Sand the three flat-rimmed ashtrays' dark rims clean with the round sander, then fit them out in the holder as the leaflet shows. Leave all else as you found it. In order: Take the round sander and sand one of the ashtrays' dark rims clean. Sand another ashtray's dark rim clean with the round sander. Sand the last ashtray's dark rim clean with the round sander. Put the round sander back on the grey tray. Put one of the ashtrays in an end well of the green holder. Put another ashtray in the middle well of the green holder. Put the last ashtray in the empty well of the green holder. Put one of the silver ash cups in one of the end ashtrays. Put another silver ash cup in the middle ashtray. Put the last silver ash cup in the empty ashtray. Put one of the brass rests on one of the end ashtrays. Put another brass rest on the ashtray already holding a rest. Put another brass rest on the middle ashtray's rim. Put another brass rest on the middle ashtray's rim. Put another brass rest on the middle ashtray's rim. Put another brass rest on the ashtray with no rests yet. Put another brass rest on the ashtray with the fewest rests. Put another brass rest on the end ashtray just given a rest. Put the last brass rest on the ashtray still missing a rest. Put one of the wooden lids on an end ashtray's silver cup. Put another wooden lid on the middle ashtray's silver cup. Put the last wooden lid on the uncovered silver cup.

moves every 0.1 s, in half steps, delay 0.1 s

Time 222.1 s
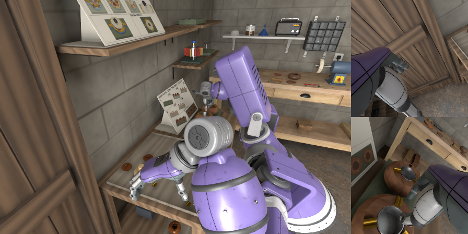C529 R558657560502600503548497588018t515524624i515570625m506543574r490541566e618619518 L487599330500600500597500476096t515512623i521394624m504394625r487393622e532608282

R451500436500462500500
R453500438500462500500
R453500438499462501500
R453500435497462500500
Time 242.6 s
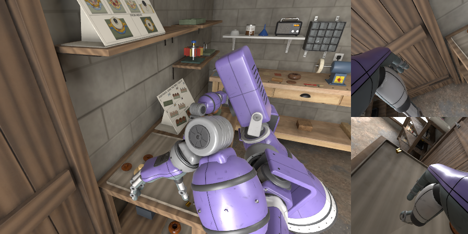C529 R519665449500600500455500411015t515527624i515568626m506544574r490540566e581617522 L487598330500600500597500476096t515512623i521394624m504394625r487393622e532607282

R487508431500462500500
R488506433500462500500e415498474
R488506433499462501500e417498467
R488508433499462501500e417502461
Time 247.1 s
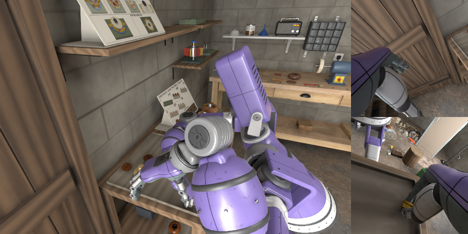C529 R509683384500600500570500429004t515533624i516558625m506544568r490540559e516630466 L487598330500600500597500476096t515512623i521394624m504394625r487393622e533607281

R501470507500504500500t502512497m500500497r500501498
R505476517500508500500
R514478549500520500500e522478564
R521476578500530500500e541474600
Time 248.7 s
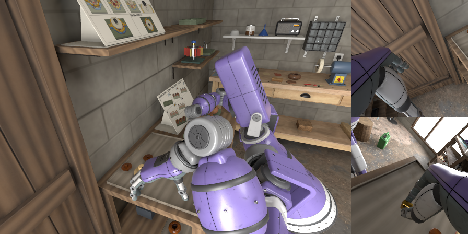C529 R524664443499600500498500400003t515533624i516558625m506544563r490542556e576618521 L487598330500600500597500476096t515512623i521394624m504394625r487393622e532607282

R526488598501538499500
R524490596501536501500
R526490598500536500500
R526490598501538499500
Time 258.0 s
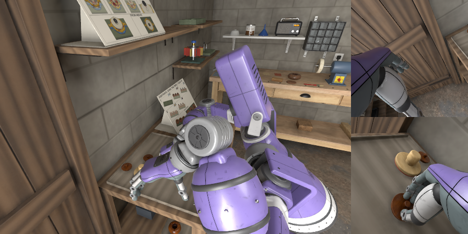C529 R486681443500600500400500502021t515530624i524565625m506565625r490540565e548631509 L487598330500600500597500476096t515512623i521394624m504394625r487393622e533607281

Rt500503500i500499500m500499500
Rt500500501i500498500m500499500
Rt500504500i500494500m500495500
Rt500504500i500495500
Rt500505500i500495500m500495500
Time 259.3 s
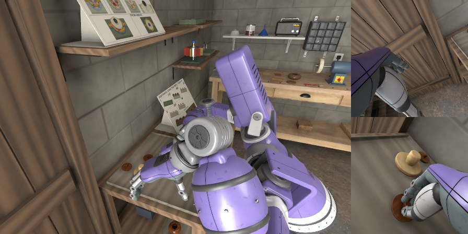C529 R486681443500600500400500502006t515535624i524556626m506556625r490540565e548631509 L487598330500600500597500476096t515512623i521394624m504394625r487393622e533607281

Rr500500497
hold
Rr500500497
hold
R500498500r500501497
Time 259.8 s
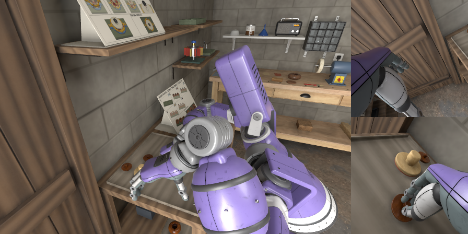C529 R486681443500600499400500502005t515536624i525556626m506556625r490540561e548631509 L487598330500600500597500476096t515512623i521394624m504394625r487393622e533607281

R500482500
R501468501
R505468506t502510497i498493498r500501498
R512474516501500499500
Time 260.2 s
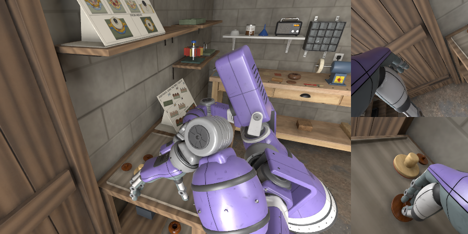C529 R486678443500600499400500502005t515536624i525556626m506557625r490541558e548629509 L487598330500600500597500476096t515512623i521394624m504394625r487393622e533607281

R527472543e544476528
R543466569e581472546
R555464585e606470550
R556466584t502512496i498493497m500495497r500501500
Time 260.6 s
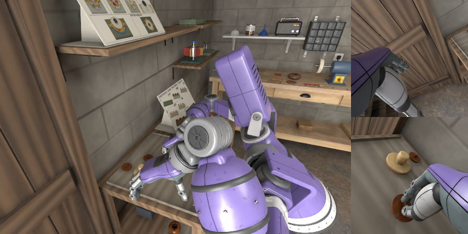C529 R492672451500600500400500502005t515536624i525556626m506556625r490542556e558625515 L487599330500600500597500476096t515512623i521394624m504394625r487393622e533607281

R556468587t502513496i498492497m499494497
R556468587t503515495i497491496m499493497
R557472588
R556474587m500494497
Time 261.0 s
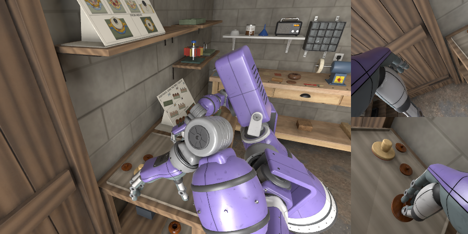C529 R504665470500600500400500502005t515536624i524555626m506556625r490543556e583620522 L487598330500600500597500476096t515512623i521394624m504394625r487393622e533607281

R557476588
R556476587
R556478590
R556478590e591500473
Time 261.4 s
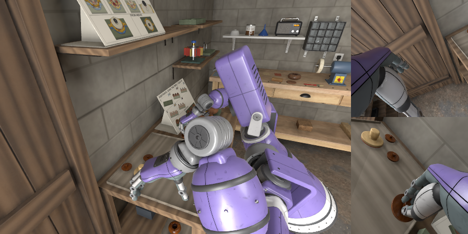C529 R516659488500600500400500502005t516536624i524556626m506556625r490543556e608617521 L487598330500600500597500476096t515512623i521394624m504394625r487393622e533607281

R557480588e580504469
R557480588e570508470
R559488590
R555496585
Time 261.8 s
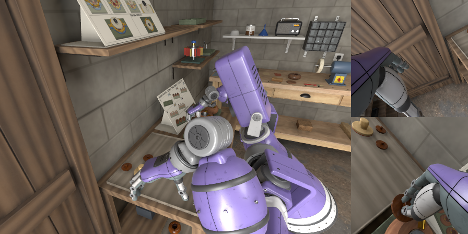C529 R528655507500600500400500502005t516536624i524556626m506556625r490543556e626617514 L487598330500600500597500476096t515512623i521394624m504394625r487393622e532607282

R542506565
R525510540t501514495
R512514519
R505512509
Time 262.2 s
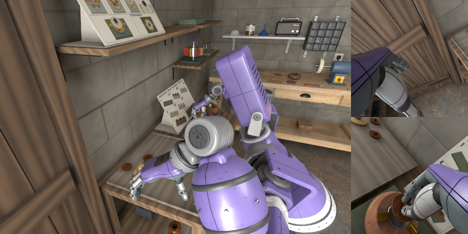C529 R537655520500600500400500502005t515536624i524556626m506556625r490543556e633618510 L487598330500600500597500476096t515512623i521394624m504394625r487393622e533607281

hold
R500502500
hold
hold
R500512497498500504500
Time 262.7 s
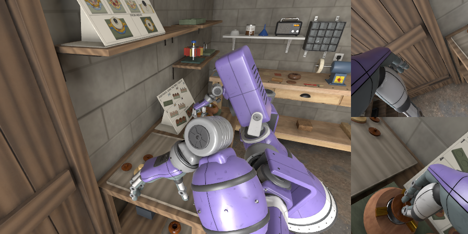C529 R537657522500600500400500502005t515536624i524556626m506556625r490543556e634618510 L487598330500600500597500476096t515512623i521394624m504394625r487393622e533607281

R500522497497500508500
R501524499
R500518500
R500512500
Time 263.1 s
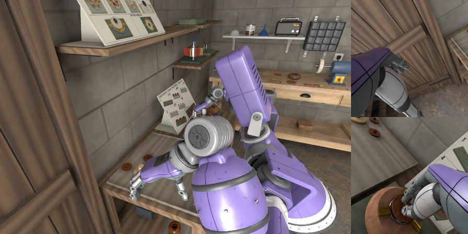C529 R537660521496600499400496502005t515536624i524556626m506556625r490543556e635618508 L487598330500600500597500476096t515512623i521394624m504394625r487393622e533607281

R500508500t501511497i499493498m500496498
Rt500504499i500498499m500499499
R500502500t500499500i500501500m500501500
Rt500498500i499501500m500501500
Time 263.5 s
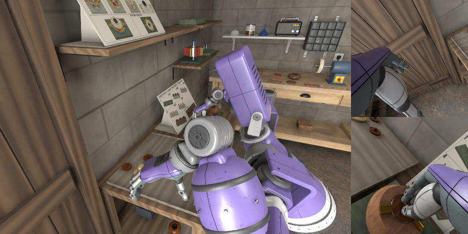C529 R537662521496600499400496502005t515536624i524556626m506556625r490543556e635618508 L487598330500600500597500476096t515512623i521394624m504394625r487393622e533607281

Rt500498500i499502500m500502500
Rt500497500i499502500m500502500
Rt500494500i500507499m500506500r500499501
Rt500492500i500508499m500506500r500499505
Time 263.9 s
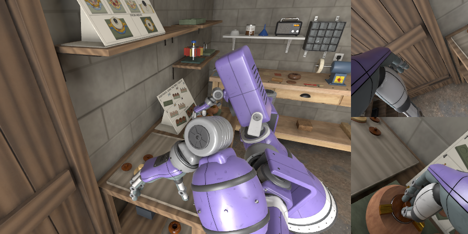C529 R537662521497600499400497502009t515534624i524558626m506558625r490543556e635618508 L487598330500600500597500476096t515512623i521394624m504394625r487393622e533607281

Rt500492500i500505499r500499505
Rt500493500i500502500r500499505
Rr500499505
Rr500499504
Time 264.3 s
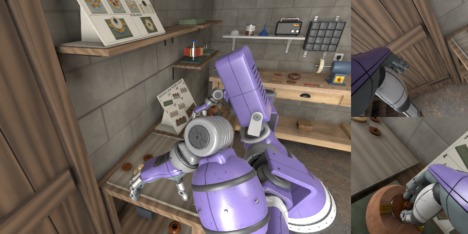C529 R537662521497600499400497502022t515528624i524565625m506564625r490542561e635618508 L487598330500600500597500476096t515512623i521394624m504394625r487393622e533607281

Rr500499503
Rt501500500
Rt501500501
R500498500t501501501
R500482500
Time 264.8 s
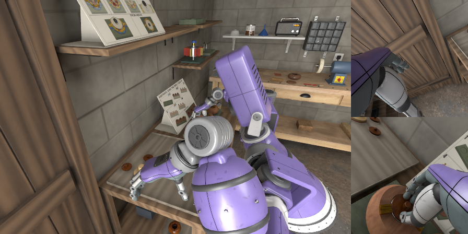C529 R537662521497600499400497502025t515525624i524565625m506565625r490540565e635618508 L487598330500600500597500476096t515512623i521394624m504394625r487393622e533607281

R499466499t500499500i500502500m501503500e499504501
R495466497t499500500e496506504
R485476489i500502500
R458488471500502500500m500501500
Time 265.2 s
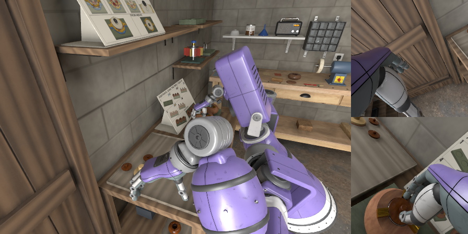C529 R537657521497600499400497502027t515525625i524567625m506567625r490540566e635618509 L487599330500600500597500476096t515512623i521394624m504394625r487393622e532608282

R432496451
R416502439500504500500
R412506434501504499500
R409508431501504499500
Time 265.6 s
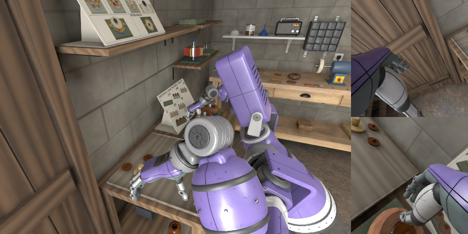C529 R525656512497600499400497504027t515526625i524568625m506568625r490540566e624617515 L487598330500600500597500476096t515512623i521394624m504394625r487393622e532607282

R410508433500504500500
R406510431500506500500
R410514435
R410516435500504500500e382504506
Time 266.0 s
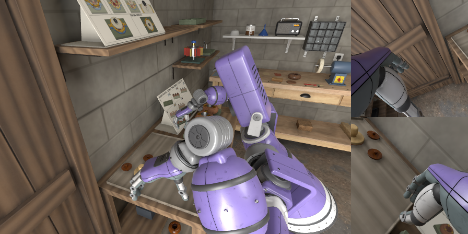C529 R508657499498600499400498506027t515526625i524568625m506568625r490540566e601618522 L487598330500600500597500476096t515512623i521394624m504394625r487393622e532607282

R412518434500504500500
R410518433503504500500
R412522434501504499500
R412524434500504500500
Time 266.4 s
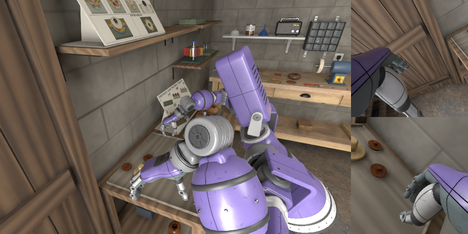C529 R486662484499600500400499510027t515526625i524568625m506568625r490540566e575619521 L487598330500600500597500476096t515512623i521394624m504394625r487393622e532607281

R413526436500504500500
R414528437500504500500
R423530443501504501500e414508451
R439524455501504501500
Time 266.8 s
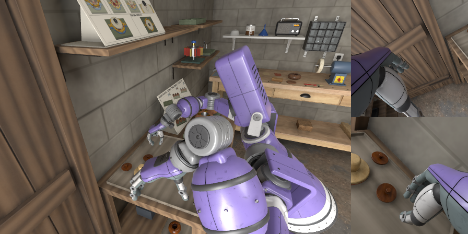C529 R467667470500600500401500513027t515526625i524568625m506568625r490540566e552622513 L487598330500600500597500476096t515512623i521394624m504394625r487393622e532607282

R455516468
R478510485
R493504495
hold
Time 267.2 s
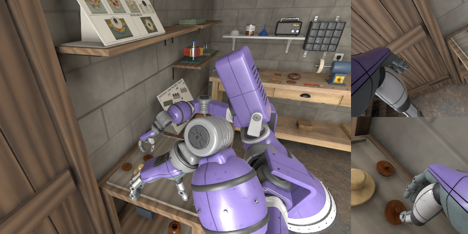C529 R458671462500600500401500515027t515526625i524568625m506568625r490540566e542624506 L487598330500600500597500476096t515512623i521394624m504394625r487393622e532607282

hold
R500522500
R500542500
R500546500
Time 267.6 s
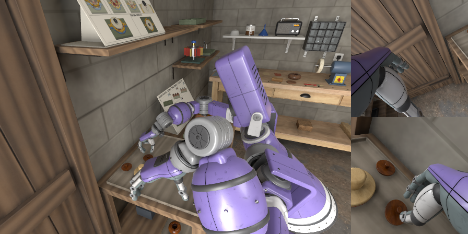C529 R457672462500600500401500515027t515526625i524568625m506568625r490540566e542624506 L487598330500600500597500476096t515512623i521394624m504394625r487393622e532607282

R500534500t500503499i500498500m500498500
R500526500t501505499i500499500m500499500
R500518500t501510498i500497499m500497499r500500498
Rt500501500i500499500m500499500r500500501
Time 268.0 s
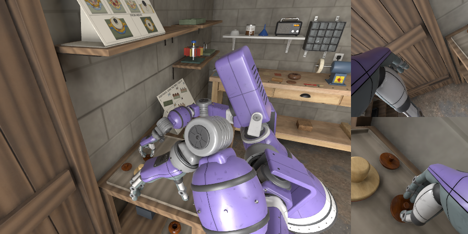C529 R457680462500600500401500515023t515529624i524566625m506567625r490540566e542628505 L487598330500600500597500476096t515512623i521394624m504394625r487393622e532607282

Rt500504499i500497499m500497499r500500499
Rt499496501i500500501m500500501r500500501
Rt500502501i500497501m500496501
Ri500497501r500500501
Rt500504500i500494500m500495500
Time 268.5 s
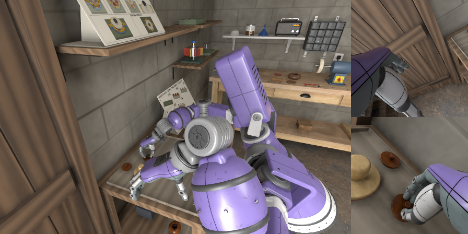C529 R457681462500600500401500515019t515531624i524564626m506564625r490540565e542629505 L487598330500600500597500476096t515512623i521394624m504394625r487393622e532607282

Rt500505500i500493500m500494500
Rt500505500i500494500m500494500
Ri500493500m500494500
Rt500503499i499497499m500498499
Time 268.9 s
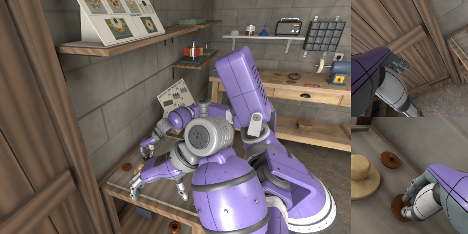C529 R457681462500600500401500515008t515535625i524558626m507558626r490540566e542629505 L487598330500600500597500476096t515512623i521394624m504394625r487393622e532607282

Rt501509496i499495497m499496497r500500498
Rt501515494i498494497m499494496r500500497
Rt502516494
Ri498493498r500500497
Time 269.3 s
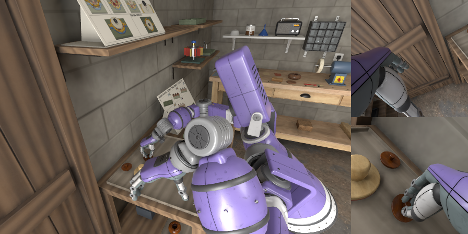C529 R457681462500600500401500515006t515536624i524556625m506557625r490540564e542629505 L487598330500600500597500476096t515512623i521394624m504394625r487393622e532607282

Rt501513496r500500497
hold
Rr500500497
hold
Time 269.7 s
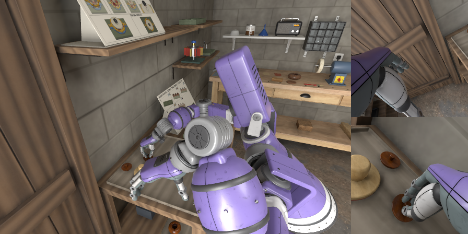C529 R457681462500600500401500515005t515537624i523556626m506557625r490540561e542629505 L487598330500600500597500476096t515512623i521394624m504394625r487393622e532607282

R501492501i499493497r500501497
R501474501
R503464503
R508472506r500501499
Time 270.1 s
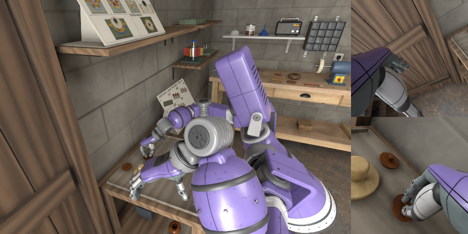C529 R458680463500600500401500515005t515537624i524556626m506557625r490541558e542628506 L487598330500600500597500476096t515512623i521394624m504394625r487393622e532607282

R524478524500502500500e527484521
R550476550499504499500e553478538
R570472569499506499500r499501499
R579470577500506500500
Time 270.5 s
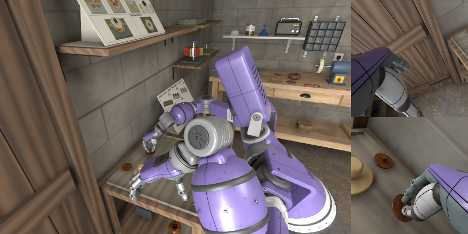C529 R463673468500600500401500516005t515537624i524556625m506557625r490542557e548624510 L487599330500600500597500476096t515512623i521394624m504394625r487393622e532607281

R579470577500506500500
R578472575500506500500
R576472577499506499500
R578472575500506497500
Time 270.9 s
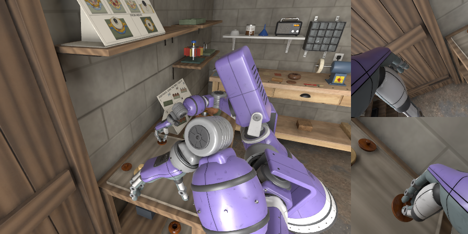C529 R480667484499600500402499521005t515537624i524556625m506557625r489543556e568622519 L487598330500600500597500476096t515512623i521394624m504394625r487393622e532607282

R578472575501506499500
R579472577501506499500
R578470578499506499500
R576470577499506499500
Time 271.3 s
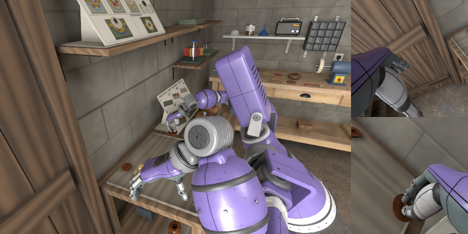C529 R494662498499600500403499524005t515537624i524556625m506557625r489543556e590619523 L487598330500600500597500476096t515512623i521394624m504394625r487393622e532607282

R576472577500506500500
R579474577500506500500
R581480578500508500500e585496478
R578492578500508497500e575504476
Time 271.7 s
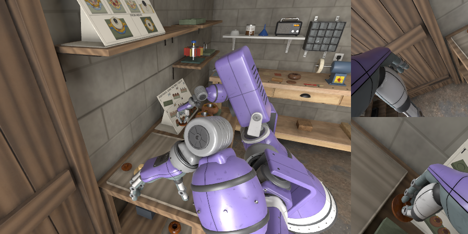C529 R513655516499600500404499529005t515537624i524556625m506557625r489543556e610617520 L487599330500600500597500476096t515512623i521394624m504394625r487393622e532607282

R580500581500506497500e570504473
R581502578500506500500e563504471
R579500577500506500500
R579500577500506500500
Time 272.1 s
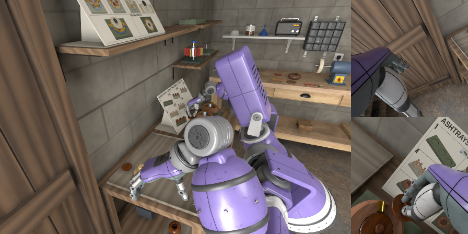C529 R530654533500600500406500534005t515537624i524556625m506557625r489543556e626618514 L487598330500600500597500476096t515512623i521394624m504394625r487393622e532607281

R582500580501506499500
R582500580501508499500e534506478
R567502566e524512484
R544510544500504500500
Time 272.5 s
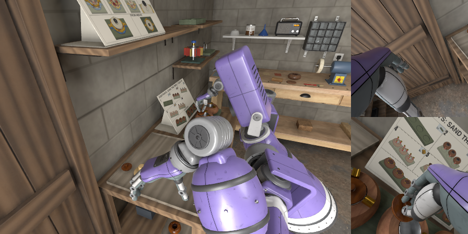C529 R547654549500600500408500538005t515537624i524556625m506557625r489543556e635618509 L487599330500600500597500476096t515512623i521394624m504394625r487393622e532607281

R525514526
R511514512t500513496
R504508504
hold
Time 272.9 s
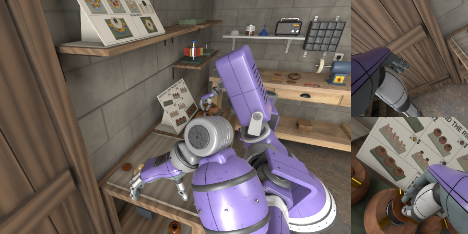C529 R553657556499600500408499540005t515537624i524556625m506557625r489543556e637619507 L487599330500600500597500476096t515512623i521394624m504394625r487393622e533607281

hold
hold
R500512497501500501500
R500522497
